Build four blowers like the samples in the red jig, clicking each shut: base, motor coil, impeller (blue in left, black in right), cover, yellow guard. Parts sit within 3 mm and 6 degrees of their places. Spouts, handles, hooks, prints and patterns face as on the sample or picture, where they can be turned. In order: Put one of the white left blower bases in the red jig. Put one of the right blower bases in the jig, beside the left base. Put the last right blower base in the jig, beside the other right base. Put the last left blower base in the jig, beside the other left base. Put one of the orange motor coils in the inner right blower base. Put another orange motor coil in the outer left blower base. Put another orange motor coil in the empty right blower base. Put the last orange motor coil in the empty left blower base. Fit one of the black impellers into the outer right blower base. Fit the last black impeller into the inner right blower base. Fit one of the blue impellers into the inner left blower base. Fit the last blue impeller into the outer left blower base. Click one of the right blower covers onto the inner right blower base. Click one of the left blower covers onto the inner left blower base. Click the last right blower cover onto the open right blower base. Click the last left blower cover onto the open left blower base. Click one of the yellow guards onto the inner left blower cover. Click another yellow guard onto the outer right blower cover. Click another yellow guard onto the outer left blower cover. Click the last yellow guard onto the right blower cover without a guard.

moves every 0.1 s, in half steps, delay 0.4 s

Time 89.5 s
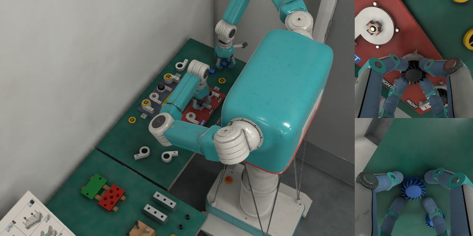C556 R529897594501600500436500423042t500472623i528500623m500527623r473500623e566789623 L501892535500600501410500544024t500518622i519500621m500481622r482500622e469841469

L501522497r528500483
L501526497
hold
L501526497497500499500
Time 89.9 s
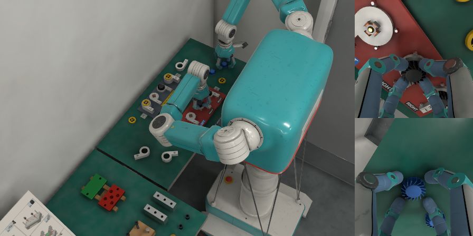C556 R529897594501600500436500423042t500472623i528500623m500527623r473500623e566789623 L501894535500600501410500544024t500518622i519500621m500481622r482500622e469841468

hold
hold
R501500502t500507500i491500500m500491500r508500500 L501514497t500490495i485500493m500516493r515500493
Rt500505500i496500499m500496499r504500499 L501504497t500500501i499500500m500501500r501500500
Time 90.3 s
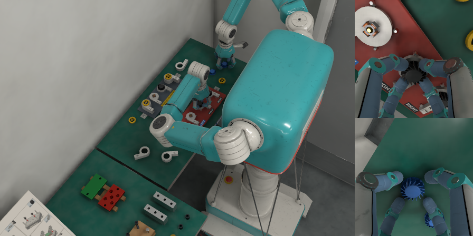C556 R530897594501600500436500423042t500472623i528500623m500527623r473500623e566789623 L501894535500600502410499544024t500518622i519500621m500481622r482500622e469841468

R500500500t500508497i486500495m500486495r514500495 L502498499t500501500i501500500m500499500r499500500
Rt500504500i495500500m500495500r505500500 L502492499t500502500i502500500m500498500r498500500
Rt500501501i500500501m500500501r499500501 Lt500503500i503500500m500497500r497500500
Rt500506498i491500496m500491496r509500496 L502494499t500508500i508500500m500492500r491500500
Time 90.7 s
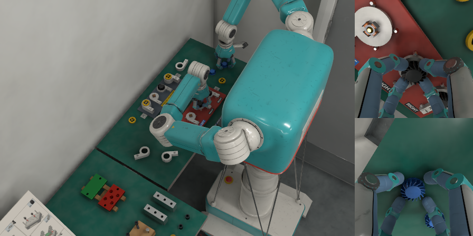C556 R530897594501600500436500423035t500476623i524500624m500524623r476500623e566789623 L501894535500600501410500544025t500519622i519500621m500481622r481500622e469841469

Rt500514492i478500487m500479487r521500488 L502492499t500510501i510500501m500490501r490500501
R501496497t500520488i472500481m500472481r528500482 L499486498
R495488489t500518489i473500483m500474483 L492478491500498500500r495500500
R488478474t500518490i474500484m500474484r526500484 L482472480500496500500t500502500r497500500
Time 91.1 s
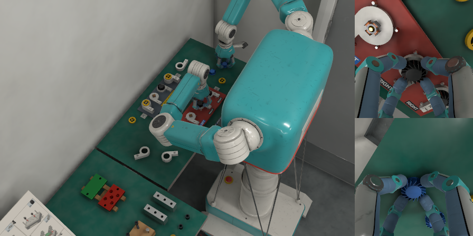C556 R529897594501600500436500423028t500479623i521500623m500520623r479500623e566789623 L501893535501600500410500544032t500522622i522500622m500477622r478500622e469841469

R475462452 L464478464500492500500
R463450429 L446488447500486500500m500499500
R451450408500502500500e431480464 L428494430500482500500
R443460391e413488452 L416498419500480500500i501500500
